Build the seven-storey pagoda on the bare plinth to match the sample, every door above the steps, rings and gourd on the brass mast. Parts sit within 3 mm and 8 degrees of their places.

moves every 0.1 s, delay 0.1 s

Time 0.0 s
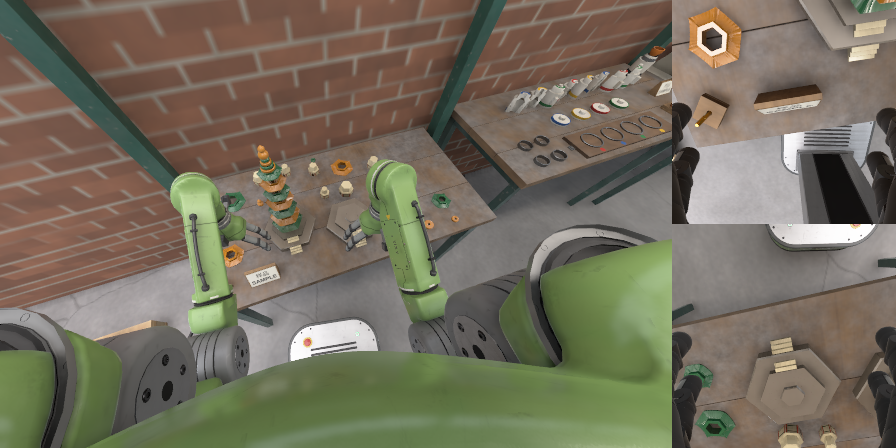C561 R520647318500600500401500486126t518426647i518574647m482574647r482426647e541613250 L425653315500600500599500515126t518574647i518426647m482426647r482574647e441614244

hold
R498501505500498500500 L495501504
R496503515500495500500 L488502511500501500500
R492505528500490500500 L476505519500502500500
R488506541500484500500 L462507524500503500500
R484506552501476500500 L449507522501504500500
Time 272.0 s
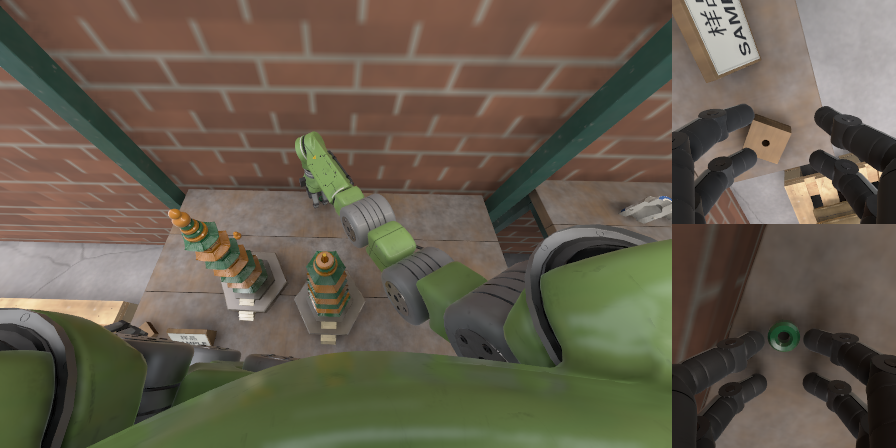C561 R476680377500600500540500408027t518479646i518522646m482522646r482479646e511606309 L365659248500600500465500406043t518529647i518471647m482472647r482528646e439612238

Rm500496501r500504501
Rt500503501i500497501m500497501r500503501
Rt500502500
Rt500503499i500497499m500496499r500504499
Rt500507497i500491497m500492497r500509496
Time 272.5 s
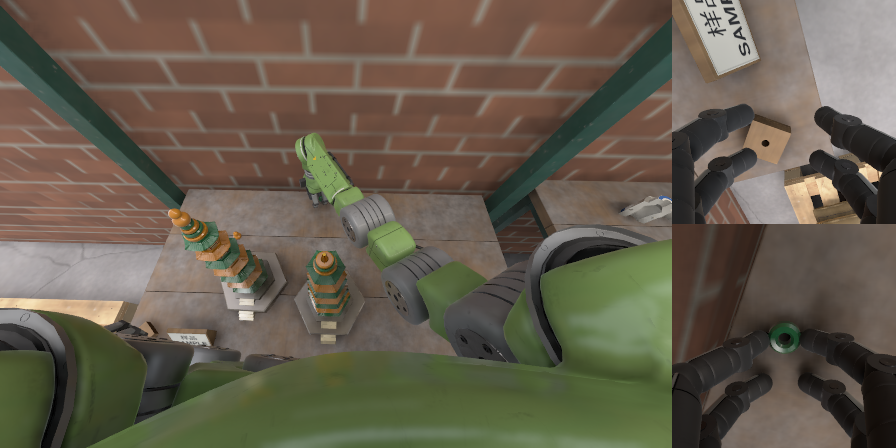C561 R476681377499600500540501408021t518482647i518519647m482518647r482483647e511606310 L365659248500600500465500406043t518529647i518471647m482472647r482528646e439612238

Rt500510496i500486495m500487495r500513494
Ri500486495
Rt500510497i500485495m500492497r500507498
R501500499
R501493499m500496499
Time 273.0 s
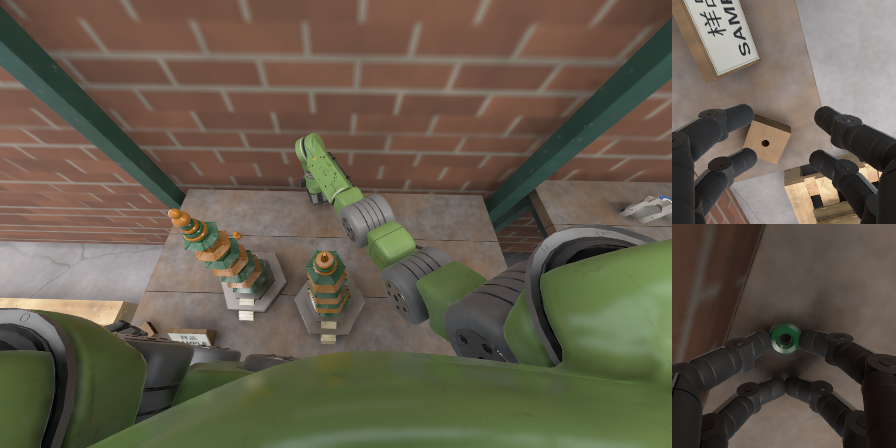C561 R476681377499600500540501408018t518485646i518518646m482507643r482494642e511607310 L365659248500600500465500406043t518529647i518471647m482472647r482528646e439612238

R502485499500501500500t500508497i500488496m500498499r500502499
R507480498500502500500t500506497i500491497m500501500r500499500
R515481496500503500500t500505498i500493498m500503501r500497501
R528481493500507500500t500504499i500495499m500504502r500496502
R540480490499512500500t500505498i500493498m500501500r500498501
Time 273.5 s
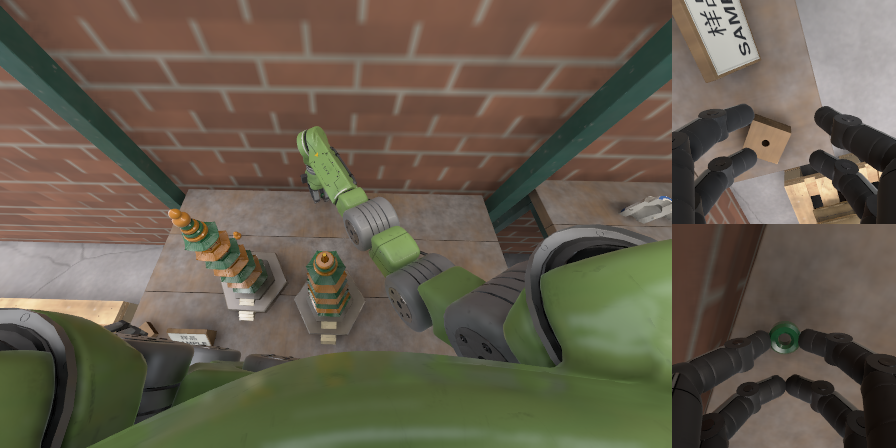C561 R479674376499600501537501407018t518484646i518518646m482509644r482493643e514607307 L365659248500600500465500406043t518529647i518471647m482472647r482528646e439612238

R550476487499517500500t500506498i500492498r500501500
R554473486499521499500t500505498r500501500
R555469485499523499500
R552466484499524500500i500493498m500501501r500499500
R546465484499522500500 L500500500
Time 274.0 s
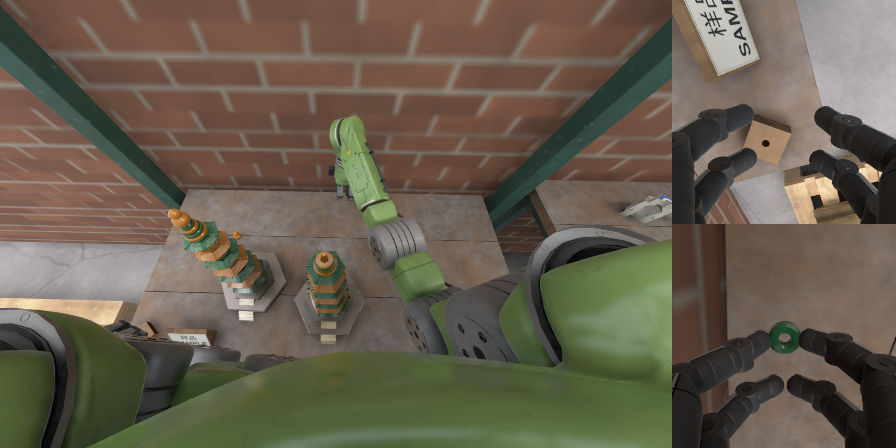C561 R504660370499600502506502400018t518484646i518518646m482509644r482492644e527610296 L365659248500600500465500406043t518529647i518471647m482472647r482528646e439612238

R539465485498518499500
R528471487498513499500
R517479489498508499500
R508489493
R503496498499501499500
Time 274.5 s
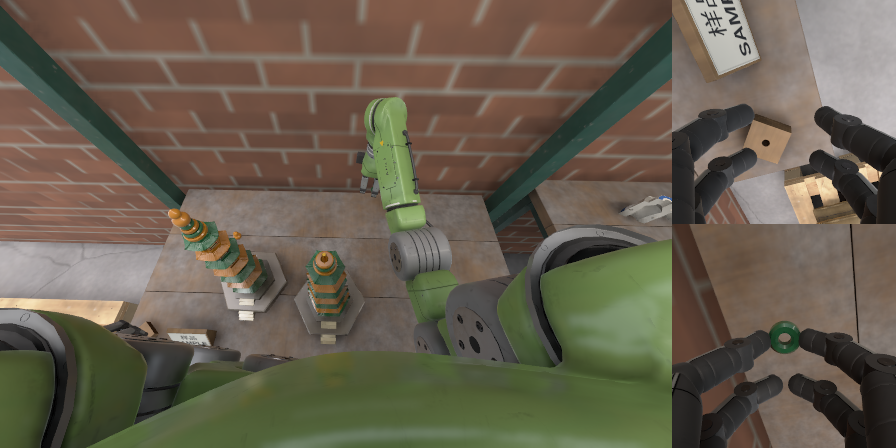C561 R522643362499600501477501403018t518484646i518518646m482511645r482491644e535604289 L365659248500600500465500406043t518529647i518471647m482472647r482528646e439612238

Re500493498
hold
hold
R500500499
R500497499e500494499 L500497499
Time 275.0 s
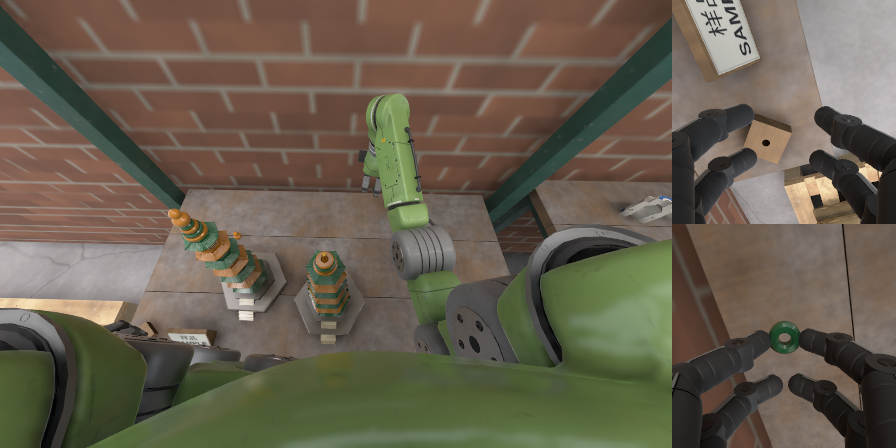C561 R523642362500600500476500403018t518484646i518518646m482511645r482491644e535602289 L365659248500600500465500406043t518529647i518471647m482472647r482528646e439612238

R500492499e500489499 L500492499
R500486499e500485499 L500486499
R501482499e500481500 L501481500e500482500
R501476500e500475500 L501476500e500476500
R500472500e500472500 L500472500e500473500
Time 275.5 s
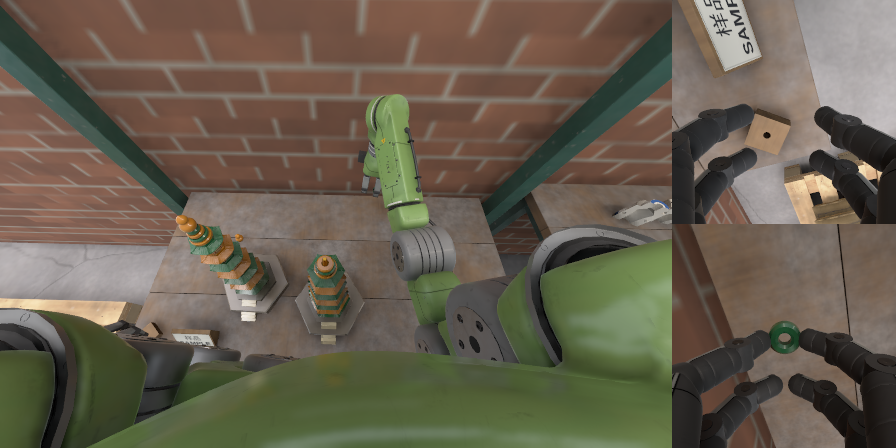C561 R523642362500600500476500403018t518484646i518518646m482511645r482491644e535602289 L365659248500600500465500406043t518529647i518471647m482472647r482528646e439612238

R500469500e500472500 L500470499e499473500
R500474499e500475500 L500474499e500475500
R500476499e500476500 L501477499e500476500
R500478499e500477500 L501478500e500477500
R500478500e500478500 L500478500e500477500
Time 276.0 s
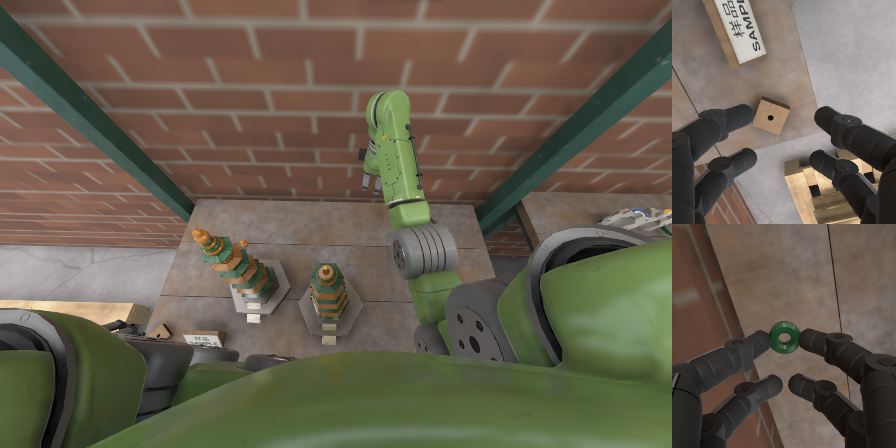C561 R523640362500600500476500403018t518484646i518518646m482511645r482491644e535600289 L365657248500600500465500406043t518529647i518471647m482472647r482528646e439611238

R501478499e500478500 L500478499e500478500
R501478499e500478500 L500478499e500478500
R500478499e500478500 L500478499e500478500
R500479500e500478500 L500479500e500478500
R500479500e500478500 L500479500e500478500
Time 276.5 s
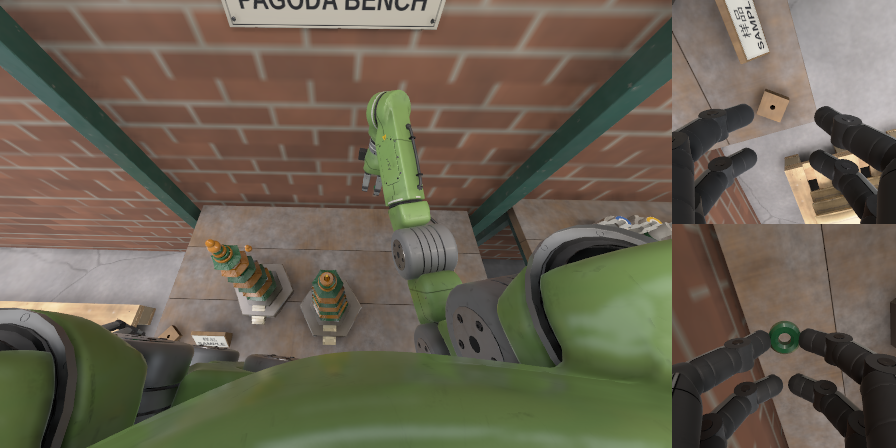C561 R523640362500600500476500403018t518484646i518518646m482511645r482491644e535600289 L365657248500600500465500406043t518529647i518471647m482472647r482528646e439611238

R500478499e500478500 L501479499e500478500
R500480499e500480499 L501480499e501479500
R501485499e500483499 L500484499e500482500
R501491499e500488499 L500491500e500488500
R500496500
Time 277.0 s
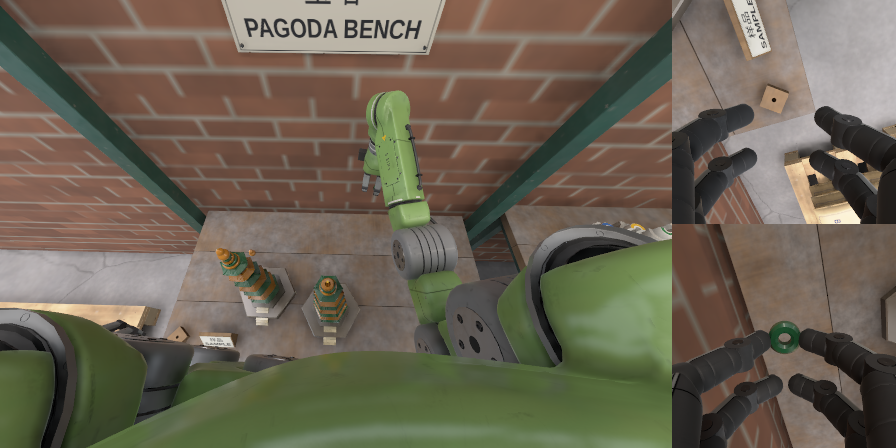C561 R523641362500600500476500403018t518484646i518518646m482511645r482491644e535600289 L365657248500600500465500406043t518529647i518471647m482472647r482528646e439611238

R500499500
hold
L500499499
hold
hold
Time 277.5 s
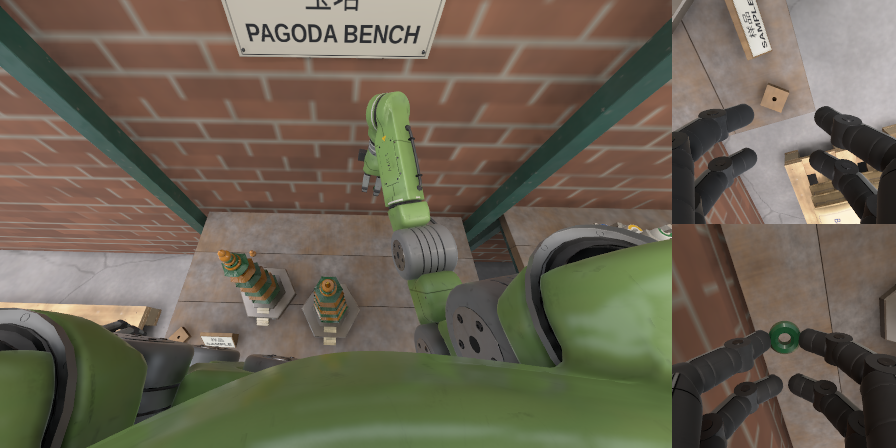C561 R523641362500600500476500403018t518484646i518518646m482511645r482491644e535600289 L365658248500600500465500406043t518529647i518471647m482472647r482528646e439611238

B497503495
B492508486
B486514476
B481519467
B476524458
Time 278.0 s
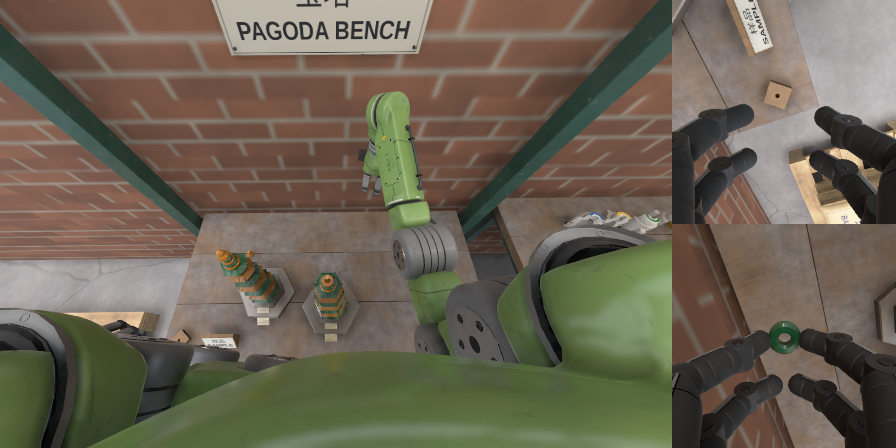C561 R522641361500600500476500403018t518484646i518518646m482511645r482491644e534600289 L364658248500600500465500406043t518529647i518471647m482472647r482528646e439611237

B471528450
B467532443
B464537437
Rt500504499i500492497 B462541431
B459543426
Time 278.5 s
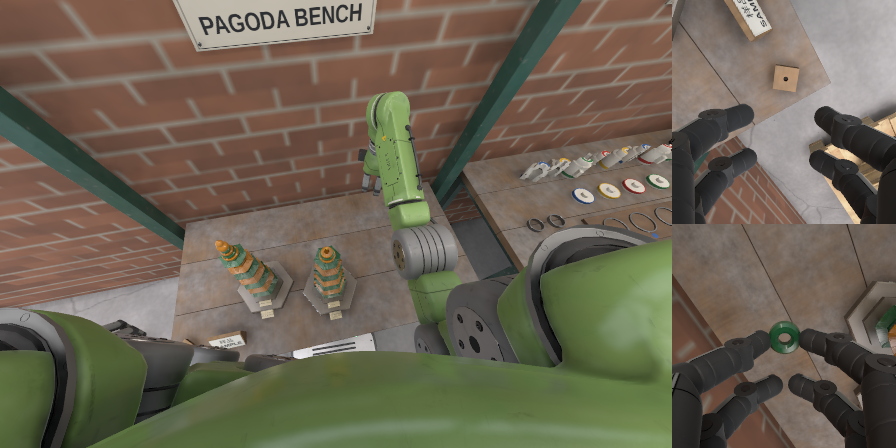C561 R522641362499600500476500403018t518484646i518518646m482511645r482491644e534600292 L364658248500600500465500406043t518529647i518471647m482472647r482528646e440611239

B457546422
B456548420
Ri500494498r500499500 B455548419
Rm500501500 B455548418
Rt500504499i500495499r500499501 B455548418
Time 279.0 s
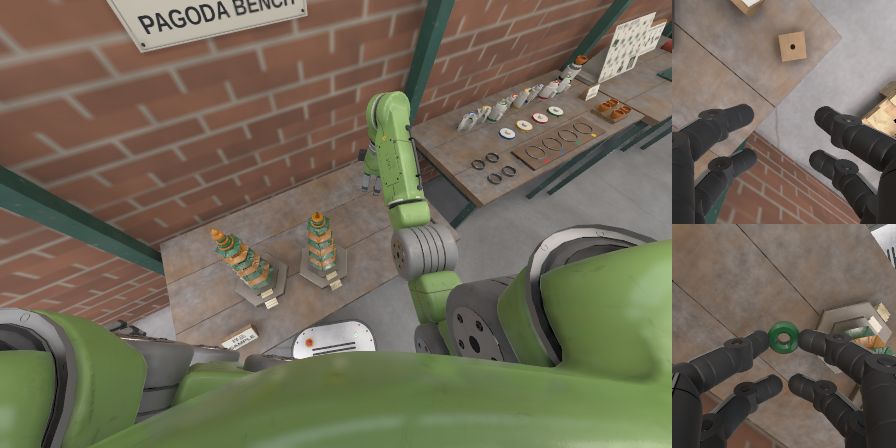C561 R523641362500600500476500403019t518483647i518518646m482511645r482491644e535600293 L365658248500600500465500406043t518529647i518471647m482472647r482528646e440611239

B456547420
Rt500505498i500494498 L500501500 B458545424
B460543428
Rt500504499i500495498m500501500r500499500 B462539433
Rt500503499 B465535438
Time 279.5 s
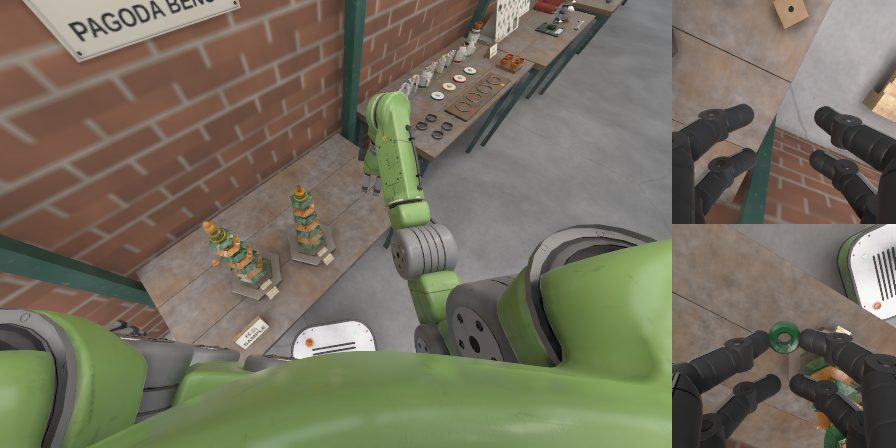C561 R523641362500600500476500403019t518484647i518518646m482511645r482490645e535600293 L365658248500600500465500406043t518529647i518471647m482472647r482528646e441611239

Rt500504499i500494498 B470531445
Rm500499500r500501499 B474527453
Ri500493498 B478522462
Rm500498500 B483517470
Rt500505498r500501500 B488512479
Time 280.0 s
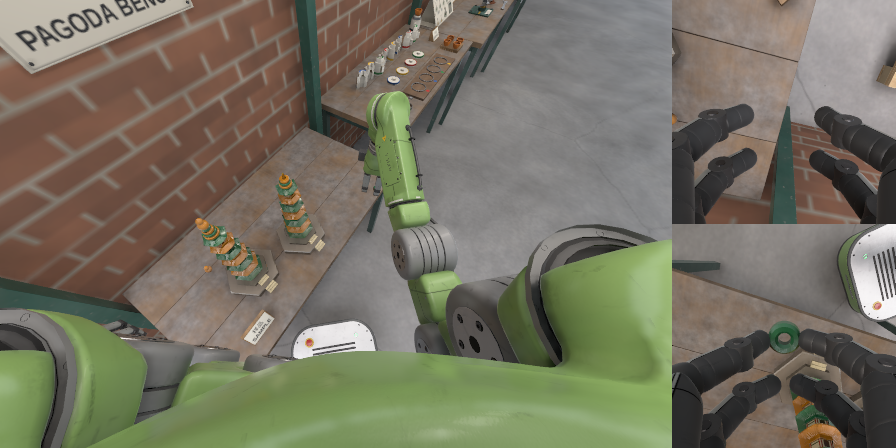C561 R523641362500600500476500403019t518483647i518518646m482511645r482490644e535600291 L365658248500600500465500406043t518529647i518471647m482472647r482528646e440611239

B493506489
Rt500504498i500494498m500501500r500500501
Ri500495499r500499501
Rt500503499m500502500
Rt500505499i500493498m500499500r500501500
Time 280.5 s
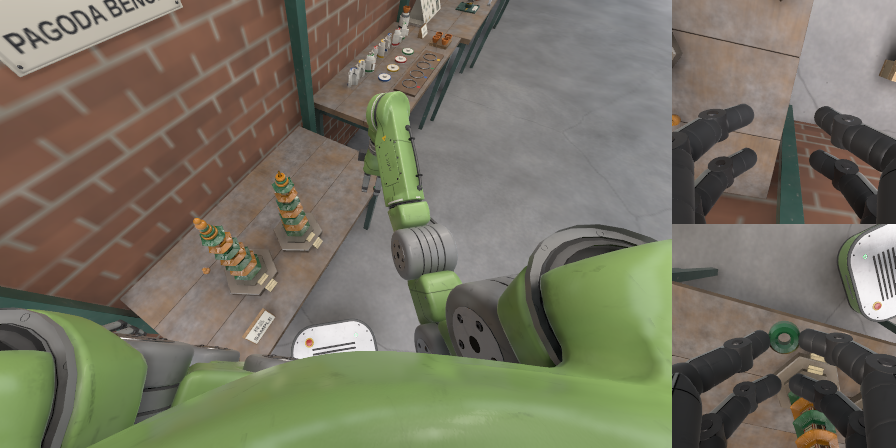C561 R523641362500600500476500403019t518483646i518518646m482511645r482490645e535600289 L365658248500600500465500406043t518529647i518471647m482472647r482528646e439611238

Rt500506498i500491497m500498499r500502498
Rm500497499r500503499
Ri499492498m500499500r500501500
Rt500505499i499493498m500501501r500499501
Rt500504499
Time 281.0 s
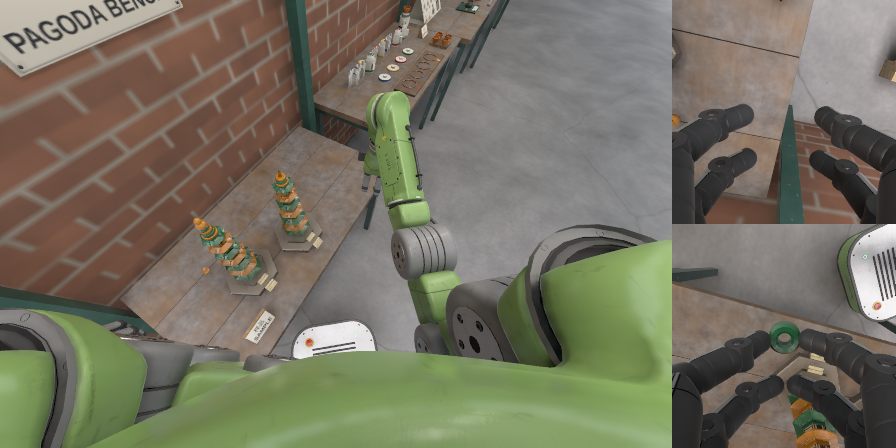C561 R523641362500600500476500403018t518484646i518518647m482510644r482492644e535600289 L365658248500600500465500406043t518529647i518471647m482472647r482528646e439611238

Rt500503499i499494498m500502501r500497501
R496499500i499496499m500503501r500497501
R488497503500499500500t500502499m500503501r500497501
R477494506500498500500i500497499
R466491508500498500500m500502500r500498500
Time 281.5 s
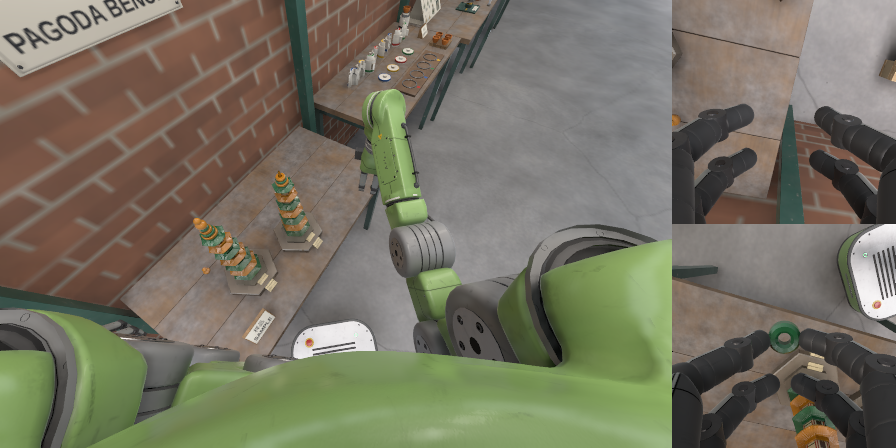C561 R519640363500600500477500403019t518483647i518518647m482513646r482488646e534599290 L365658248500600500465500406043t518529647i518471647m482472647r482528646e439611238

R456487509500496500500
R448482508501495500500t500504499i500495499m500499500r500501500
R445478506501494501500t500506499i500492498m500496499r500504499
R445476504501493501500t500507498i500490497m500494498r500506498
R445475502500492501500t500506498i500492497m500497499r500503499
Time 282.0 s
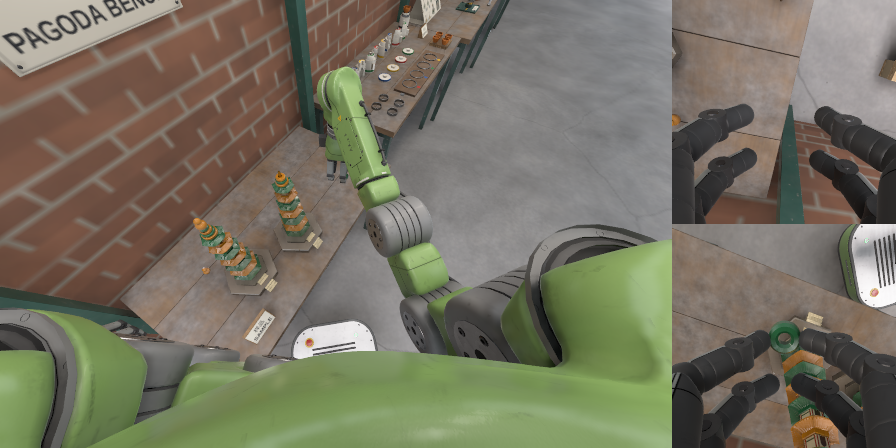C561 R493631367500600500485500401019t518484647i518518647m482512645r482489645e523593298 L365658248500600500465500406043t518529647i518471647m482472647r482528646e439611238

R446475500500492501500t500504498i500494498m500501500r500499500e471473512 Le500501500
R446475497501492501500t500503499i500495499m500503501r500497501
R445476493501492501500i500496499m500504501r500496501
R447481491501493501500t500502499i500497499r500497501
R451488490501494501500m500503501r500497501
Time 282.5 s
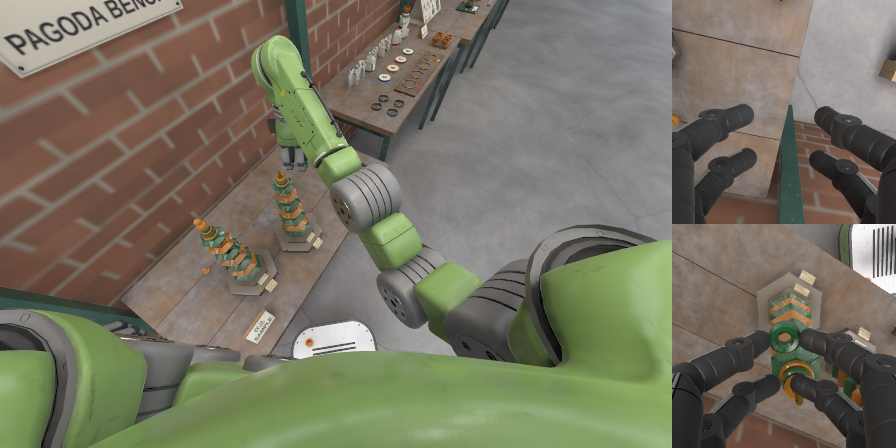C561 R464619366500600500500500400019t518483647i518518647m482513645r482489645e507580305 L365659248500600500465500406043t518529647i518471647m482472647r482528646e439612238

R460497491501496501500i500497499
R471504493t500503499i500496498m500500501r500500501
R483507496500499501500t500505499i500493498m500497499r500503499
R494504498500499501500t500506498i500492497m500495498r500505498
Rt500505498i500493498m500497498r500503498
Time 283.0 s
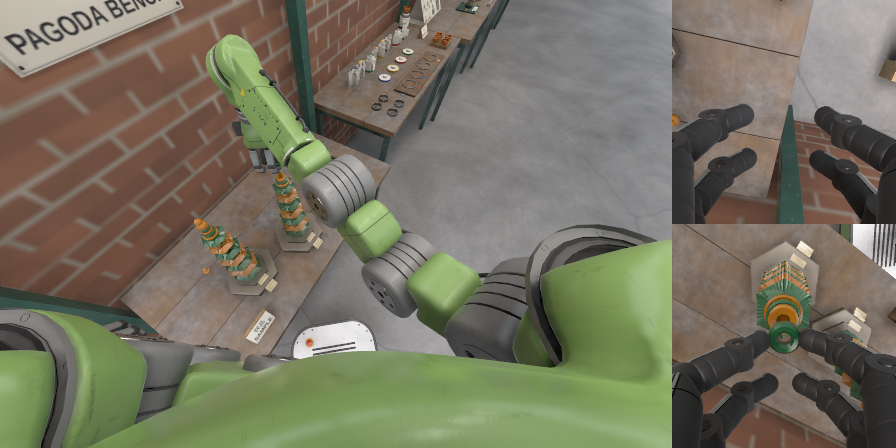C561 R447619363500600500505500400019t518484647i518518646m482513646r482488646e495576306 L365659248500600500465500406043t518529647i518471647m482472647r482528646e440612238

Rt500504499i500495499m500501500r500499500
Rt500503499i500496499
hold
R501500500
Rm500501501r500499501
R502499500
Rt500502499
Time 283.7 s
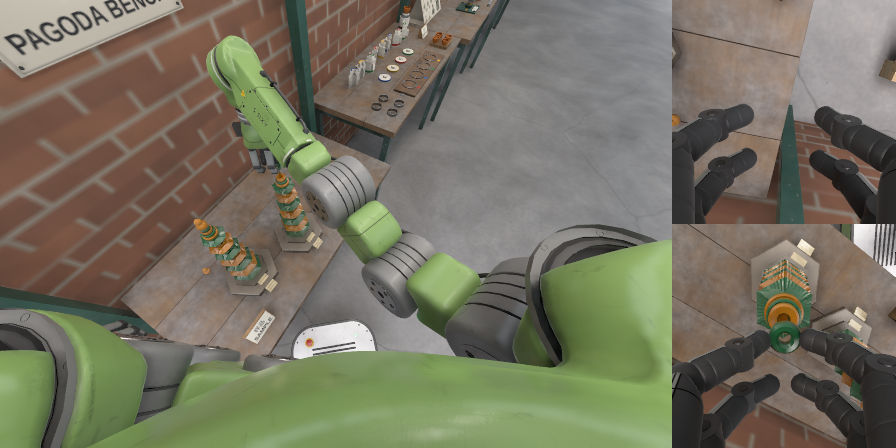C561 R447619363500600500505500400019t518484647i518519647m482513645r482488645e495577306 L365658248500600500465500406043t518529647i518471647m482472647r482528646e439612238

R501500499m500501500r500499500
Ri500497499
R501501499i500496499
R501506499t500504499i500494498m500498499r500502499
R501511499t500505499i500492498m500496499r500504499
R500511499t500506498
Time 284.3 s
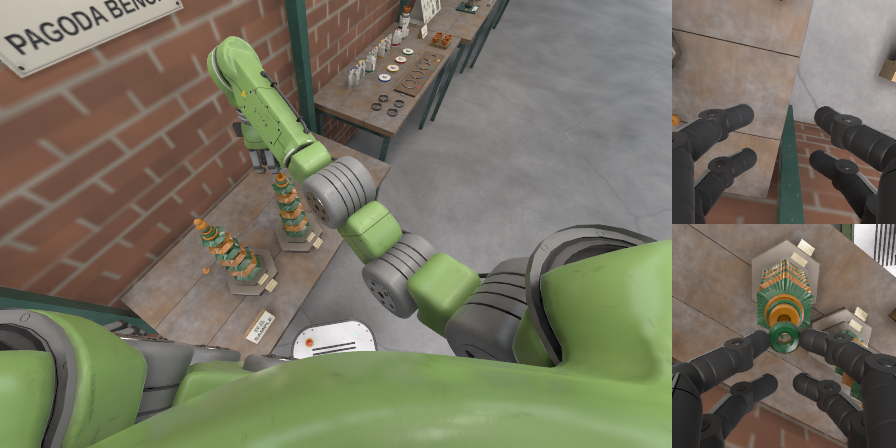C561 R447620364500600500505500400019t518483647i518518647m482514646r482487646e495577306 L365658248500600500465500406043t518529647i518471647m482472647r482528646e439612238

R500507499
R501504499t500504498i499494498m500501500r500499500
R501504499501500500500t500503499i499495498
R501508499i499496499m500503501r500497501
R501512499t500502499r500497501
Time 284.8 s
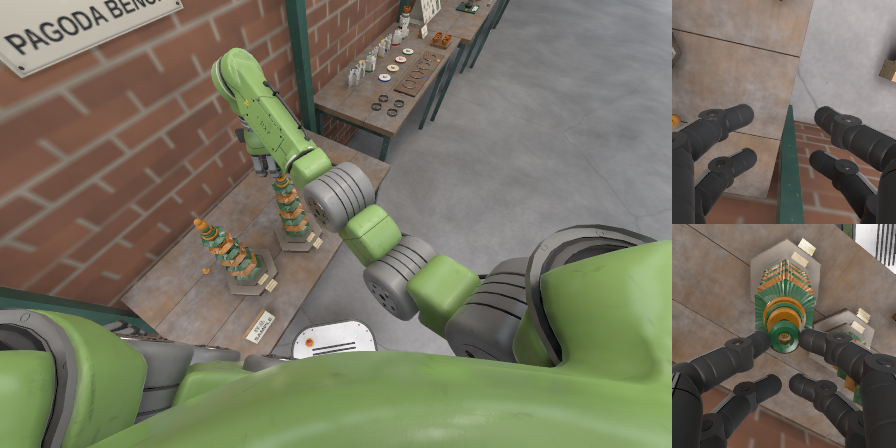C561 R447624364500600501505501400019t518484647i518518647m482511645r482490645e495580306 L365658248500600500465500406043t518529647i518471647m482472647r482528646e439612238

R501511499t500503499r500498501
R501509500
R501506499i499495498m500499500r500501500
Rt500504499
hold
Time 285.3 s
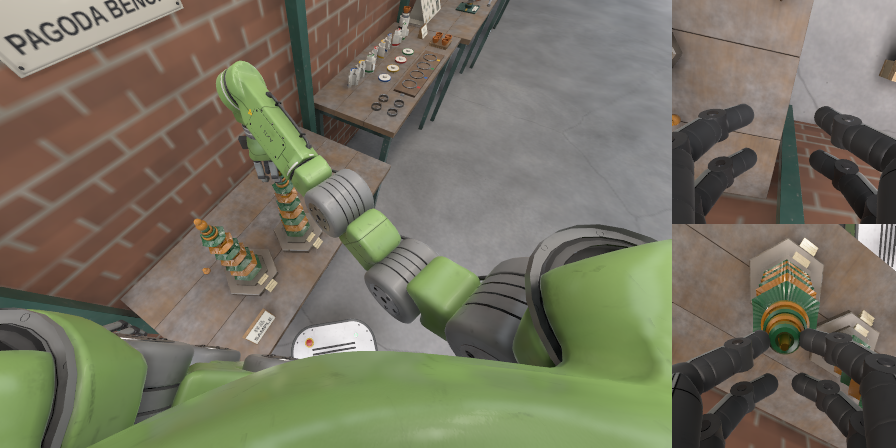C561 R447629364500600501506501400019t518483647i518518647m482513646r482487646e496584306 L365658248500600500465500406043t518529647i518471647m482472647r482528646e439612238

hold
R501500499t500502500i500498500 Lt500498499i500503499m500501499r500499500
R501499499t500499500i500499500 Lt500494499i500508498m500507499r500494499
Ri500501500m500501500r500499500 Lt500498500i500503500m500502501r500499501
R501498500t500498500i500501500m500503500r500497500 Lt500498500i500503500m500503500r500497500
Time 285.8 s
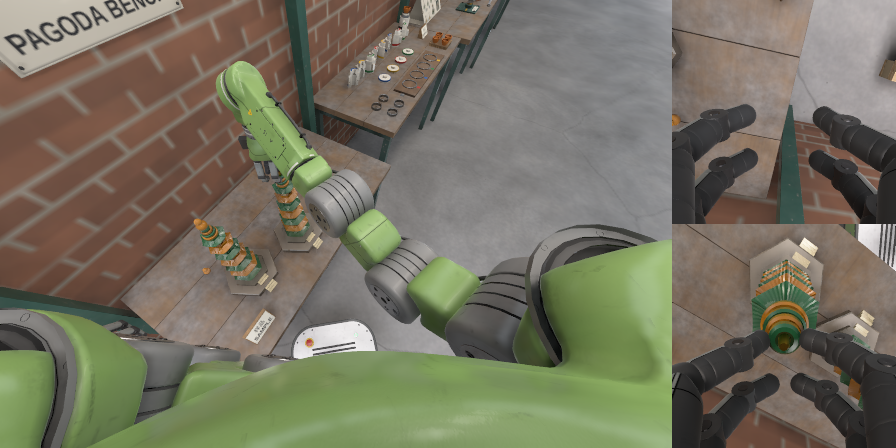C561 R447628363500600501505501400020t518483647i518519647m482512646r482488646e496584305 L365658248500600500465500406037t518527646i518474646m482473646r482527646e439612238

R501490500t500498500i500502500m500504500r500496500 Lt500501501i500498501m500499501r500501501
R501480499t500497500i500503500m500504500r500496500 Lt500501500m500499500
R505474500500502500500t500493500i500508500m500510501r500489501 Li500499500
R511473502500504500500i500506500m500509501r500490501
R524482504500506500500i500503500m500507501
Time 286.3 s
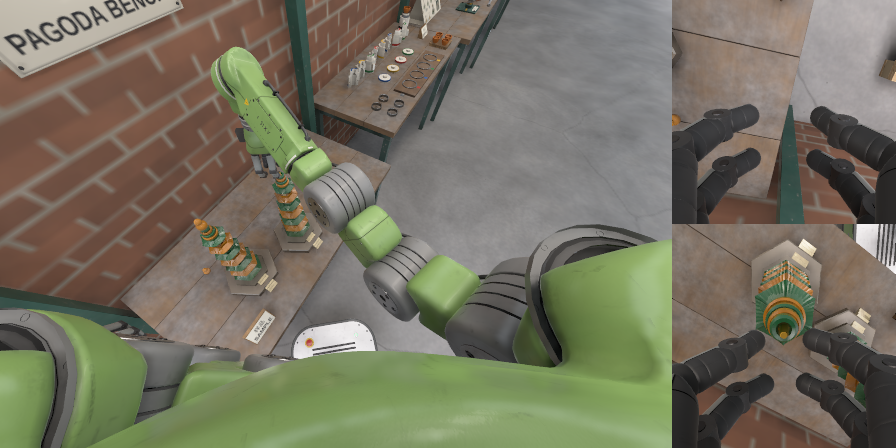C561 R448621364500600501504501400029t518478647i518523647m482518646r482482646e496579306 L365658248500600500465500406036t518526647i518474647m482474647r482526647e439612238

R537494506499508500500m500504500r500496500
R550506507499511500500
R559515508500514500500
R563521506500517499500
R564523504499518499500
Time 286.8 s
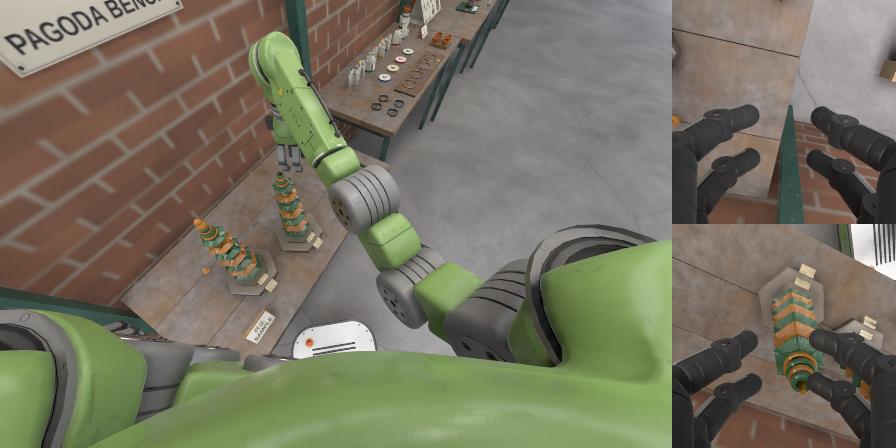C561 R469619367499600501487501401036t518474647i518526647m482526646r482474647e508582304 L365658248500600500465500406036t518526646i518474646m482474647r482526647e439612238

R564525502499519499500e534517489 Le500501500
R563527501499520499500e532517488
R563527499499520499500e530519487
R563527498500520500500e528521487
R563526497500520499500e527522487 Le501496500
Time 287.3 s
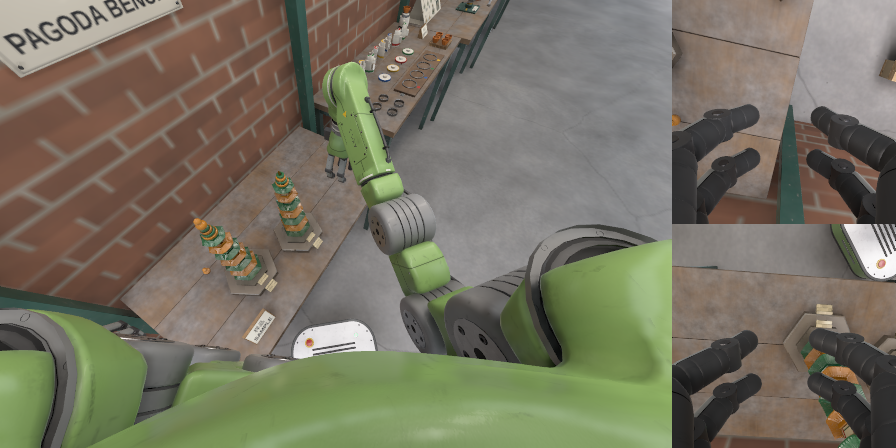C561 R502632368500600501453500412036t518474647i518526647m482526646r482474647e526592298 L365658248500600500465500406036t518526646i518474646m482474647r482526647e439612238

R562526494499520499500e525520488
R562525492500520499500
R562526491500520499500
R562525489500519500500
R562525487499519500500
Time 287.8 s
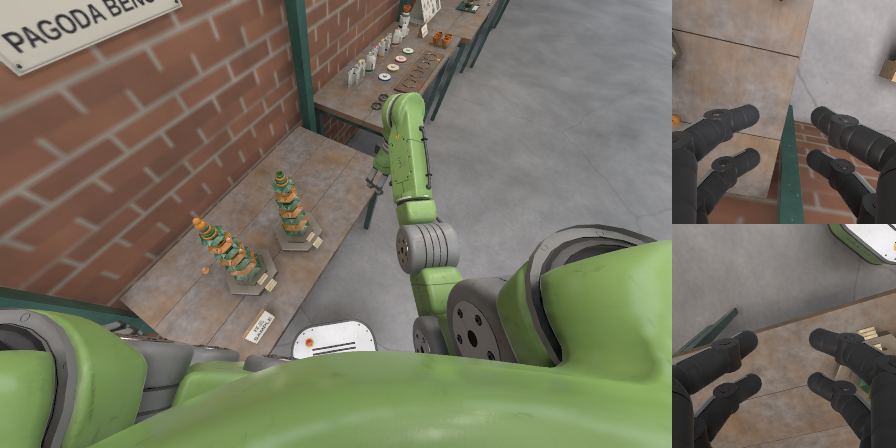C561 R535645365500600501424500435036t518474647i518526647m482526646r482474647e539603291 L365657248500600500465500406036t518526646i518474646m482474647r482526647e439611238

R561523484499518499500
R561523482500518499500
R560522480500517499500
R556519479500515499500
R534511486500509499500
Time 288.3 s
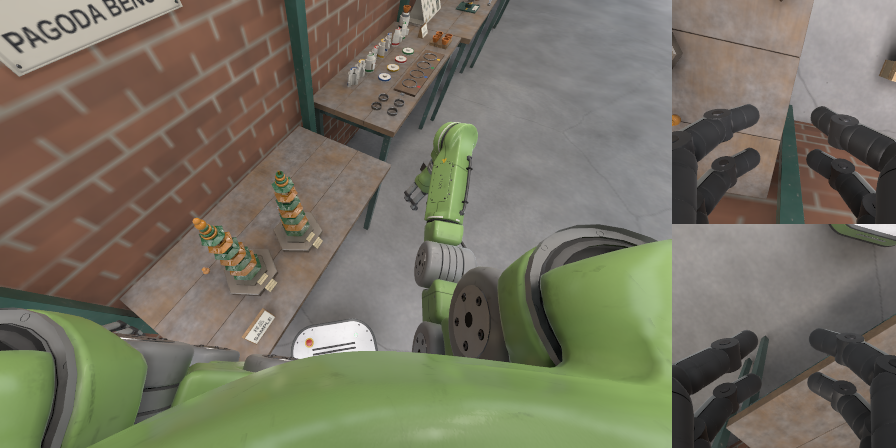C561 R568657357499600500407500464036t518474647i518526647m482526646r482474647e550612284 L365657248500600500465500406036t518526646i518474646m482474647r482526647e439611238

R512504495500504499500
hold
R499500500
hold
hold
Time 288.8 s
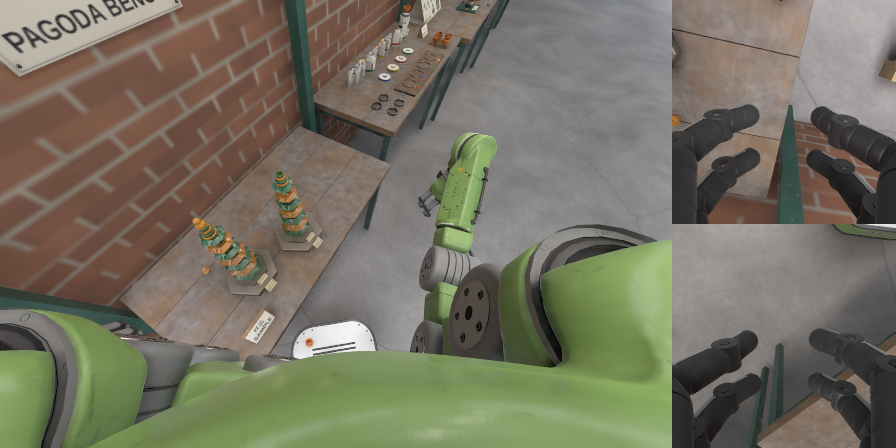C561 R577660353500600500404500473036t518474647i518526647m482526646r482474647e552614282 L365657248500600500465500406036t518526646i518474646m482474647r482526647e439611238

R524507487500506500500
R547514474500512500500
R556516465500514500500
R554513461500513500500
R550509456500513500500e509502482
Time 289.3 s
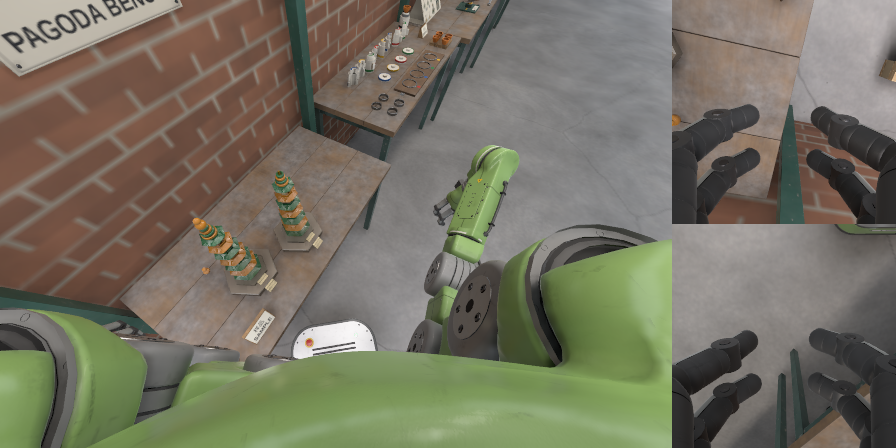C561 R593665344500600500401500486036t518474647i518526647m482526646r482474646e556616278 L365657248500600500465500406036t518526646i518474646m482474647r482526647e439611238

R544507451500512500500e506501480
R537503446499511499500e502500477 Le500500500
R530498441499510499500
R520492437499509499500
R510489436499509500500
